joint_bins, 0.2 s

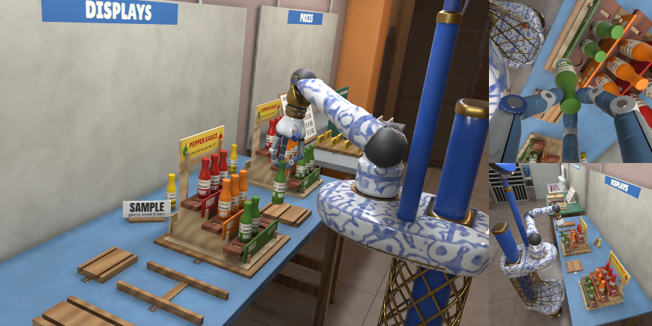R joints 74 -82 60 132 68 99 -32, 311 194 289, 13 0 -99, 99 2 13, 18, tips 0 -18 146, 15 8 146, -14 8 147. Torso joints 592. Base. Camera -187 1412 715, 43 -84 -32, -87 -48 9

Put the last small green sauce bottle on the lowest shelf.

129 143 130 121 120 118 131 6 128 128 128 128 128 128 128 128 128 128 128 128 128
